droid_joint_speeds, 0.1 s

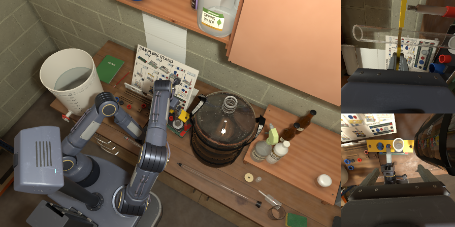R joints -24 27 -2 77 -22 75 29, 522 -113 341, 17 0 -99, -5 -100 0, 109. L joints -28 69 4 104 23 -83 -116, 582 -70 181, 99 -14 0, 0 0 -100, 8. Torso joints 580. Base. Camera 8 -456 1448, 39 25 -89, 51 -86 -2

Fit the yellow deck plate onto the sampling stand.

[0.00, 0.00, 0.00, 0.00, 0.00, 0.00, 0.00, 0.01, -0.01, 0.06, -0.01, -0.04, 0.00, -0.02, 0.01, 1.00, 0.000, 0.000, 0.000, 0.00]
